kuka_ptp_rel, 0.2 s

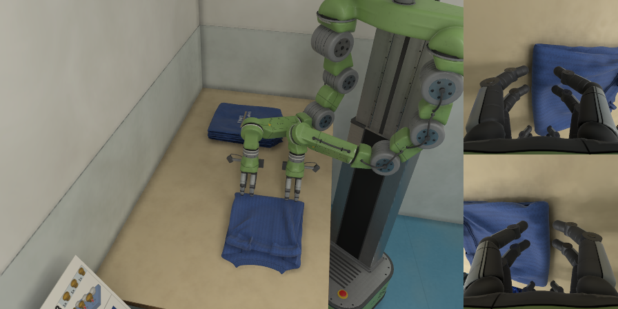R joints 15 -25 39 87 152 114 -90, 428 -244 55, 18 14 -97, -76 -61 -23, 39, tips 19 -28 146, 18 28 146, -18 28 147, -18 -28 147. L joints -60 -3 24 81 119 130 49, 320 -111 55, 18 13 -97, 76 61 22, 40, tips 18 28 146, 18 -28 147, -18 -28 147, -18 28 146. Torso joints 775. Base. Camera 1266 576 1130, -53 -58 -61, -74 67 1

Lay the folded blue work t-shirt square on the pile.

R: PTP_REL {A1 -0.06, A2 0.25, A3 -0.41, A4 -0.27, A5 0.32, A6 -0.63, A7 0.32}
R: GRIP(39.8)
L: PTP_REL {A1 0.09, A2 -0.20, A3 -0.47, A4 0.18, A5 0.57, A6 -0.84, A7 0.57}
L: GRIP(40.1)
